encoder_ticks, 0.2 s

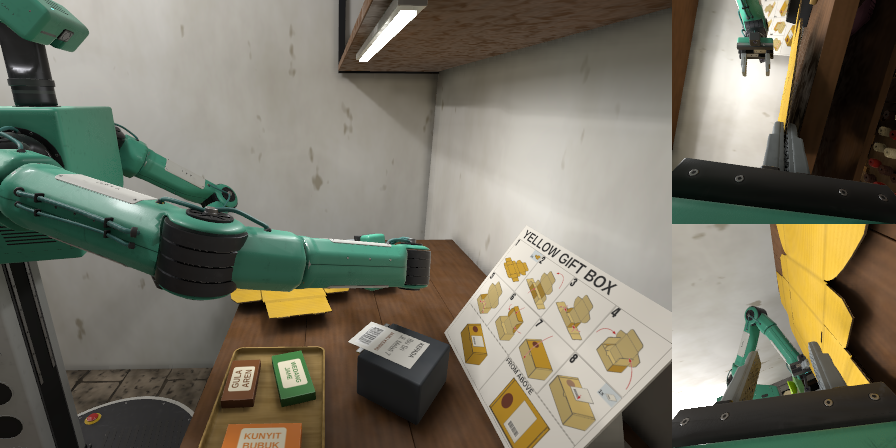R joints 78 37 -95 56 -16 87 -11, 669 -183 940, -35 90 -26, 1 -28 -96, 56. L joints 55 24 -122 122 -56 -87 19, 416 -28 842, 88 -48 3, 0 -7 -100, 2. Torso joints 609. Base. Camera 454 -936 1277, 24 92 -31, 97 -25 0
2937,2464,964,2684,1864,3037,1929,56,2676,2321,664,3436,1408,1058,2260,2,609,0,0,2048

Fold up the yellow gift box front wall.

2936,2464,964,2684,1864,3037,1928,56,2685,2333,678,3468,1383,1046,2301,0,609,0,0,2048
